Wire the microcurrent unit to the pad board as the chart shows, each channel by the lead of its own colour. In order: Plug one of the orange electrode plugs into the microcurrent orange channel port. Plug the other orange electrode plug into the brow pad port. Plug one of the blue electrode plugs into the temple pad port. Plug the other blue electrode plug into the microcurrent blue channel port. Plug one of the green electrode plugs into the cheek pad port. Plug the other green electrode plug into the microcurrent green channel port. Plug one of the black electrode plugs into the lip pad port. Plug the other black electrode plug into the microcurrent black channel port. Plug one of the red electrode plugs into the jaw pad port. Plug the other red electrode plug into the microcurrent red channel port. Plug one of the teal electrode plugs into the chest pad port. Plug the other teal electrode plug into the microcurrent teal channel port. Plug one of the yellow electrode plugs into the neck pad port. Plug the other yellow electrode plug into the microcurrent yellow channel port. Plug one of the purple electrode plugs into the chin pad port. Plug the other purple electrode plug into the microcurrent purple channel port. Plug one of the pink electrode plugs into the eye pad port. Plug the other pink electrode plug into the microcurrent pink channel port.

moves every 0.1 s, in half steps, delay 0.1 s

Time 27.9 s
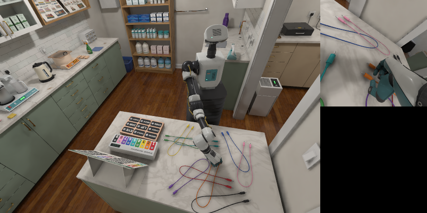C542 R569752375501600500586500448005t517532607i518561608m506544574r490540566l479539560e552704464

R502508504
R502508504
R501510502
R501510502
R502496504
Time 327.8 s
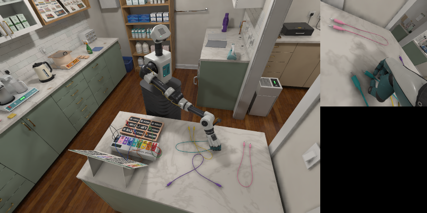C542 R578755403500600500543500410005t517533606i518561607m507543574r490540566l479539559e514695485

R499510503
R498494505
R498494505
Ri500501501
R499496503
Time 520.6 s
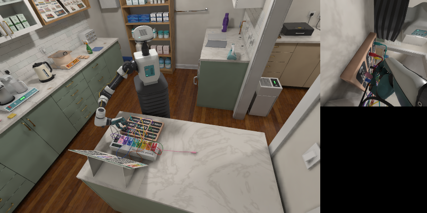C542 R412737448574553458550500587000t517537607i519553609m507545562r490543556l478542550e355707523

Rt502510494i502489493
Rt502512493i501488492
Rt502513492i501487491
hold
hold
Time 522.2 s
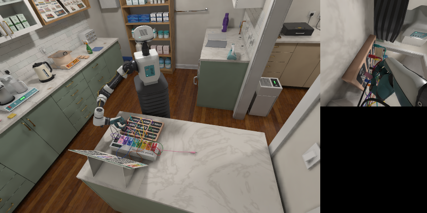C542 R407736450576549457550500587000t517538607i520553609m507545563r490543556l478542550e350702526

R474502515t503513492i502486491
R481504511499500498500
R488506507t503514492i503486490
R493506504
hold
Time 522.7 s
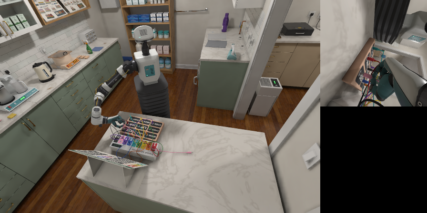C542 R404735452577546456550500587000t517538607i519553609m507545563r490543556l478542550e347699527

hold
hold
hold
R505506497503500505500
R512506493508500510500
R518506490509500511500
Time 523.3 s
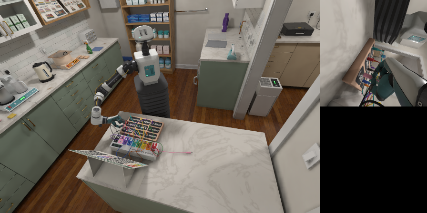C542 R405735451576548456549500587000t517538607i519553609m507545563r490543556l478542550e349700527

R519506489508502514500
R521508488508502514500
R522508490508500514500
R522510490507500512500
R522508490507500512500
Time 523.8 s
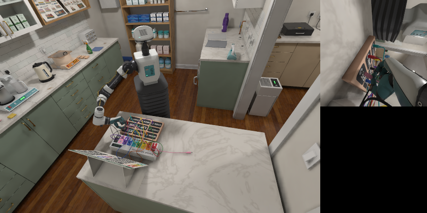C542 R409737449571558460550500587000t517538607i519553609m507545563r490543556l478542550e355706523

R517506493
hold
Rt502512494i502488492
Rt502513493i502487491
Rt502512494i502488492
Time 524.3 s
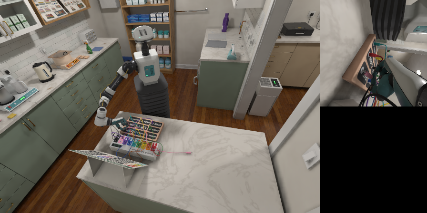C542 R411738448568562461550500587000t517538607i519553609m507545563r490543556l478542550e357708521

Rt501508496i501491495m500500499
Rt501507496i501492495
hold
hold
Rm500500501
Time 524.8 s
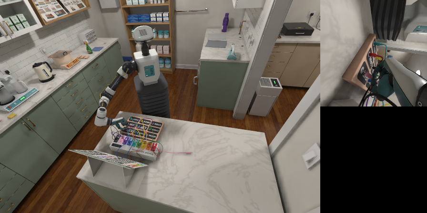C542 R411738448568562461550500587000t517538607i520553609m507545562r490543556l478542550e357708521

hold
R503498501
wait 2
R501498502
R501500502
R497500504499500498500
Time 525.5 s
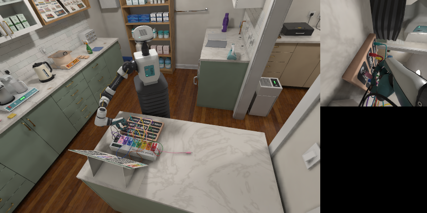C542 R411739448568562461550500587000t517538607i520553609m507545563r490543556l478542550e358708521

R492496507497500495500
R487492509494500494500
R482492512492500490500t502509495i501491494
R478496514493500488500t502511494i501489493
R476498515493500488500
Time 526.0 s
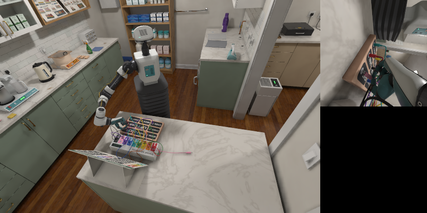C542 R409737449572556459550500587000t517540605i520550607m507545563r490543556l478542550e353705524

R475502516494500489500i501491494r500500501l501499501
R474506515494500489500t502509495
R476506511495500491500t502510495i501490494m500500501
R484504509497500495500i502490493
Rt503511494i502489492
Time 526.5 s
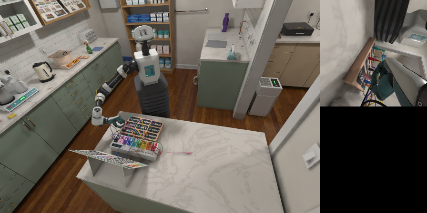C542 R404736451576547456550500587000t516541605i519550608m507545563r490543557l478541551e348700527

R501498502499500498500t503512494m500500499
Rr500500499
Rt503512493l500501500
R504496503i502489492
hold
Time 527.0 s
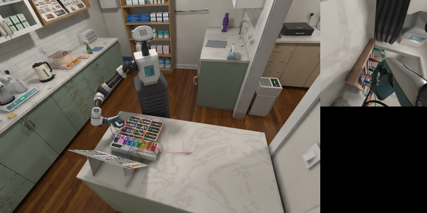C542 R404736452577547456550500587000t517541606i520550608m507545563r490543556l478542551e348699528

hold
Rt503509495i502491494m500501499r500501498l500500499
Rt502504498i501496497m500501497l500501498
Rt502502498i501498498m500500498r500500499l500500499
Rt501497499i500504499m500498504r500499502l500499501
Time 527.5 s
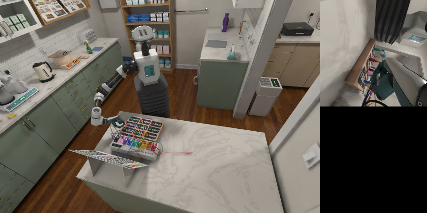C542 R404736452577547456550500587000t517541606i520550608m507546561r490544555l478543550e348699528

Rt500492500i499510500m499498510r500498506l502496505
Rt500490501i499512501m499499508r500498507l501497507
Rt500493501i499508501m500500506
Rm500500505
Rr500500502l501500502
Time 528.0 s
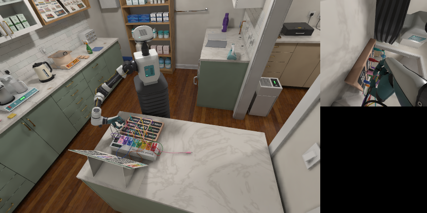C542 R404736452577547456550500587007t517531606i519563608m506543572r490541562l478539557e348699528

Rt500500501r500500502
Rm500500501r500500502l500500502
Rt500501500i499499500r500500502
Rl500500501
Rr500499501
R498498505r500499501
R498498508
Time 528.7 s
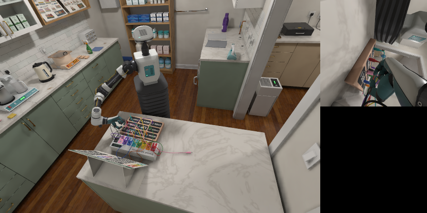C542 R404736452577547456550500587006t517532606i518562608m506543574r490540566l478539559e348699528

R502496515
R506496519
R510498522
R512498521
R509498513
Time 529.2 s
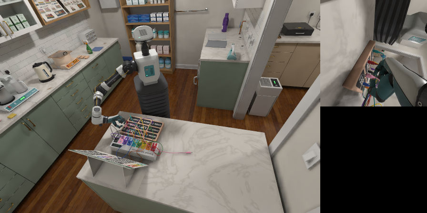C542 R405736456577547456550500587006t517532606i518562608m506543574r490540566l479539559e344696530

hold
hold
R510496501
R517496502
R524496498
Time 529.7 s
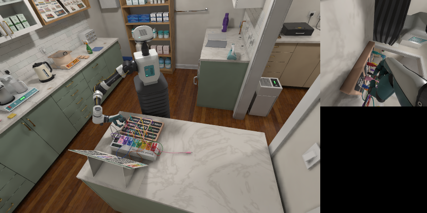C542 R406736456577547456550500587005t517532606i518562608m506543574r490540566l478539559e344696531

R526496493
R525496491
R521496493
R516496496
hold
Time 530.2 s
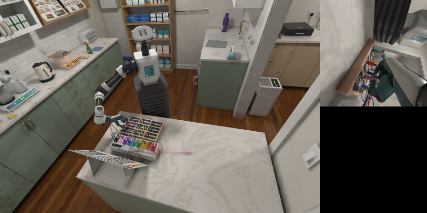C542 R409736455577547457549500587005t517532606i518561608m506543574r490540566l478539559e347699530

hold
hold
hold
hold
hold
hold
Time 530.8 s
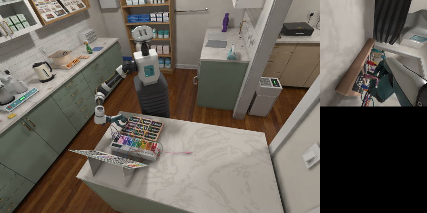C542 R410736455577547457549500587005t517532606i518561607m506543574r490540566l479539559e347700530

hold
Ri499502500
hold
hold
Ri499502501
hold
hold
hold
hold
Ri499502502
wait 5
Ri498501500
hold
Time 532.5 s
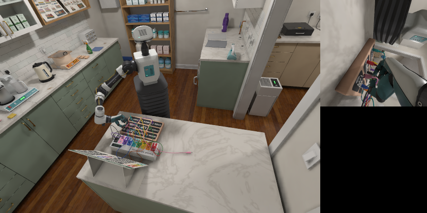C542 R410736455577547457549500587005t517532606i518562608m506543574r490540566l478539559e347700530

hold
hold
hold
hold
hold
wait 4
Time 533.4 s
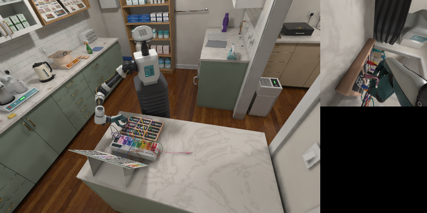C542 R410736455577547457549500587005t517532606i518562608m506543574r490540566l478539559e347700530

hold
hold
Ri499501500
hold
hold
hold
hold
hold
hold
hold
Ri498501501
hold
hold
hold
hold
hold
hold
hold
hold
Ri499502501
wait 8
Ri499501500
hold
hold
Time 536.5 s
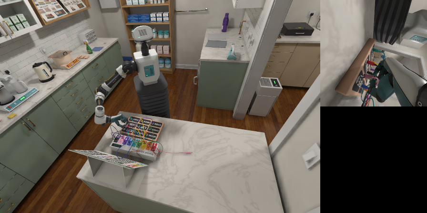C542 R410736455577547457549500587005t517532606i518561608m506543574r490540566l478539559e347700530

R498486505
R482470512
R463452504505506504500
R448438488509510511500
R443438463516516516500
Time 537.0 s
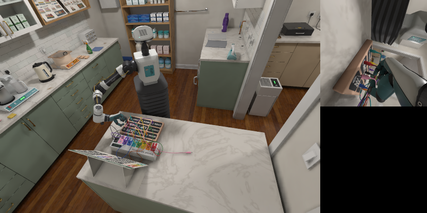C542 R404729455574550456551500586006t517532606i518563608m506543574r490540566l479539559e341688530

R448446442522522520500i500499500
R461456433526528518500
R472460433528530517500
R483464441527532515500
R491466446526532511500
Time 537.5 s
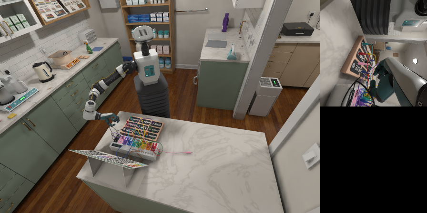C542 R393720441556569454569492572005t517532606i518562608m506543574r490540566l479539559e346691521

R500468450525534509500
R507470450526534506500
R515472453527534503500
R522474453527534499500
R530474456526534497500
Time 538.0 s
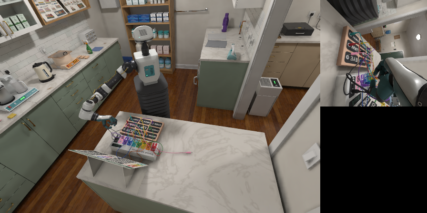C542 R394714430542580457585483550005t517532606i518562608m506543574r490540566l479539559e355696511

R538474456525534495500
R545472457526534493500
R552474458525534491500
R560474460525534488500
R567474461524534485500
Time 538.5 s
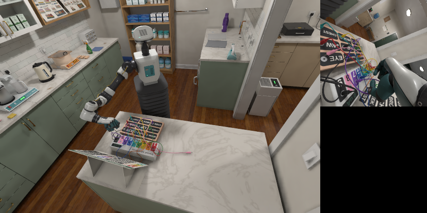C542 R403709419535587465593470520005t517532606i518562608m506543574r490540566l479539559e367700502

R574472461523532483500
R578474464523530480500
R582472466522528478500
R586472469521528477500
R575474475516524480500
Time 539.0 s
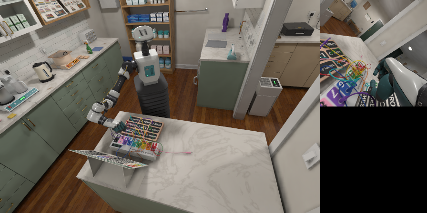C542 R424703409542587474588454487005t517532606i518562608m506543574r490540566l479539559e381704495

R558480484512518484500
R533486493506510490500
hold
R503496501
hold
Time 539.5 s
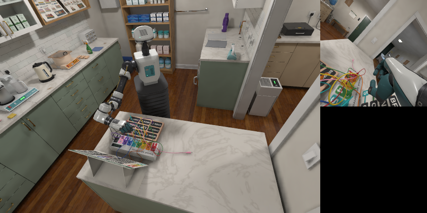C542 R431701407546585475582448477005t517532606i518562608m506543574r490540566l479539559e386705494

hold
R502496504500500500500 B501501502
B506508513
B513520531
B521532548
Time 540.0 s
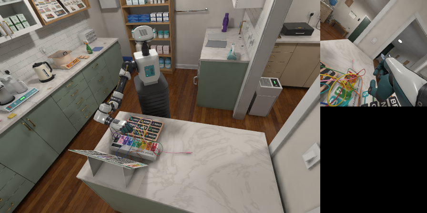C542 R436701406548585476582448479005t517532606i518562608m506543574r490540566l479539559e393705490

R519500497 B525539559
B527542563
B525539558
B520531547
B511518529
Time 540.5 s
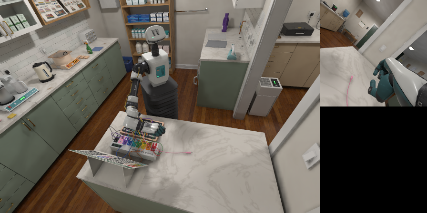C542 R496702399550585487586449496005t517532606i518562608m506543574r490540566l479539559e432705473

hold
hold
hold
hold
hold
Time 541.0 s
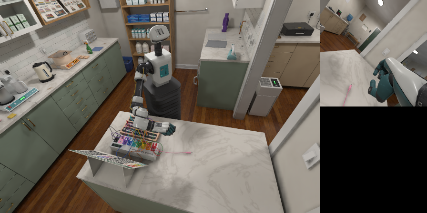C542 R501701399552585488585448498005t517532606i518562608m506543574r490540566l479539559e436705472

hold
hold
hold
hold
hold
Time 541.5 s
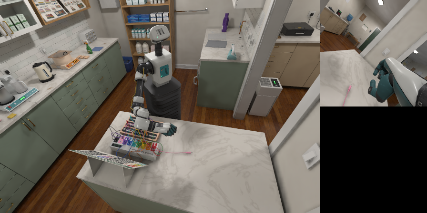C542 R502701399551585488585448499005t517532606i518562608m506543574r490540566l479539559e436705472

hold
R508498493504506503500
R513502482507514505500
R518506467511524508500
R522512458515530510500
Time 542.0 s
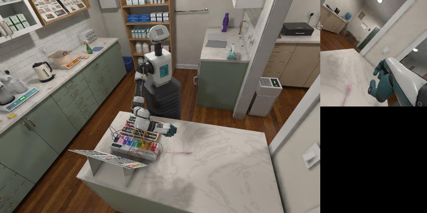C542 R504702396548587488586451490005t517532606i518562608m506543574r490540566l479539559e440705471

R524512457517534511500
R526514460520536512500
R527514467518536513500
R527516471517536511500
R528516476517536511500
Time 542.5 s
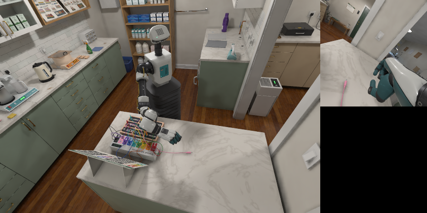C542 R509706387538592490584461462005t517532606i518562608m506543574r490540566l479539559e454703470

R527518478517536511500
R527518483517536514500
R525522488517536514500
R527522494514536513500
R526526497514536513500
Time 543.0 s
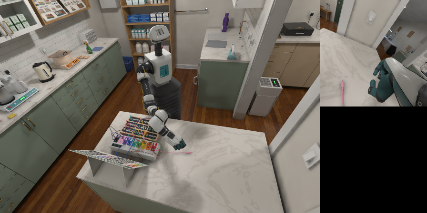C542 R515712382526596495571477434005t517532606i518562608m506543574r490540566l479539559e467701471

R526526502512538514500
R525526504512538514500
R524530510511538512500
R521534513509538513500
R520540519508538514500
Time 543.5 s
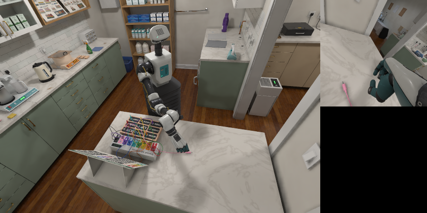C542 R520720383514599499546492412005t517532606i518562608m506543574r490540566l479539559e479702476

R519542522507538512500
R516546525504538511500
R515552531504540511500
R511562537502540512500
R508564539501538511500
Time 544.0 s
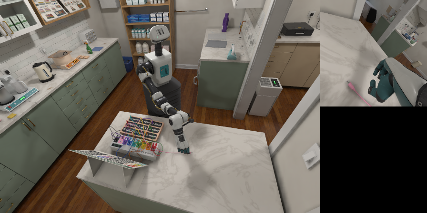C542 R523731388506600500519499402005t517532606i518562608m506543574r490540566l479539559e487706484

R502560537500532509500
R501546531499524507500
R498530522500516504500
R499518514
R499506507500504500500
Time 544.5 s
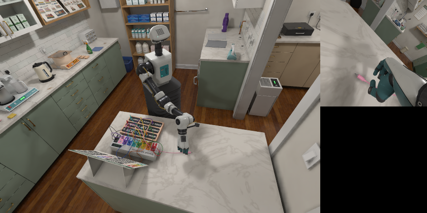C542 R523744394500600500497500400005t517532606i518562608m506543574r490540566l479539559e490711490

hold
hold
hold
R511510503500502500500
R520524503500504500500
R518536504
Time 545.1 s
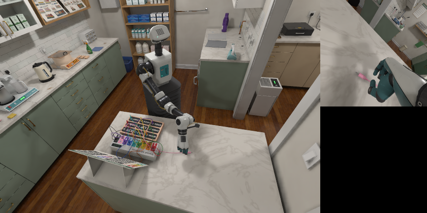C542 R524746395500600500496500400005t517532606i518562608m506543574r490540566l479539559e491710491

R510534501
R501522502
hold
hold
hold
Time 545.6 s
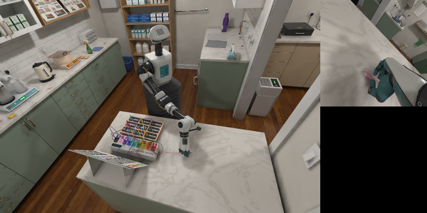C542 R526752395500600500495500400005t517532606i518562608m506543574r490540566l479539559e491710491

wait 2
R501500502
R501504502
R501508502
R500508504
R500508504
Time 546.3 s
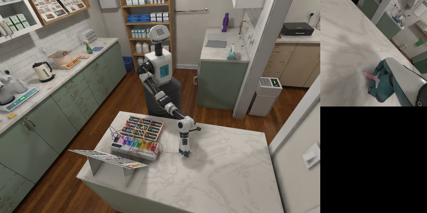C542 R526754395500600500495500400005t517532606i518562608m506543574r490540566l479539559e491710491

R500508504
R501510502
R502496504
hold
hold
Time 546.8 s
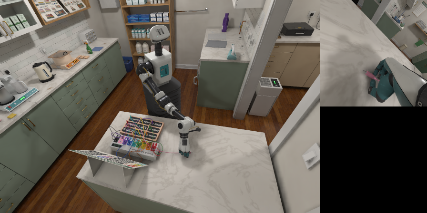C542 R526754395500600500495500400005t517532606i518561608m506543574r490540566l479539559e491711491

R499496503
hold
hold
R501496502t501505500i501495500
hold
Rt500504500i500495500
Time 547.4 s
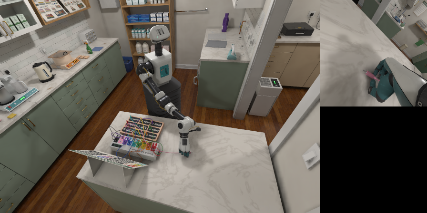C542 R526754395500600500495500400002t518534606i518559608m506543574r490540566l479539559e491710491

Rt500498500i500499499
Rt500502498i501496497m500500499r500500499l500500499
R500498504t501507496i502492495m500500497r500500497l501500497
Ri501493497
R502500504t500503499i500497499m500500497r500500497l501501497
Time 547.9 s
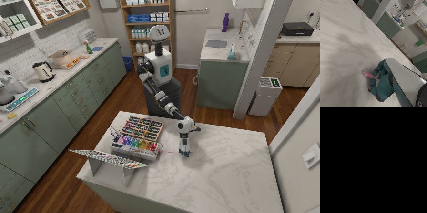C542 R526755395500600500495500400000t518537605i520554606m506543572r490540564l479539557e491711491

Rt500503499i500497499m500500497r500500497
R501500502i501496499m500500497r500500497l500501498
Rt501504499m500500497r500500497l500500498
Rt501506498i501494498m500500497r500501497l500500498
Rt501508497i501493497m500500497l500501498
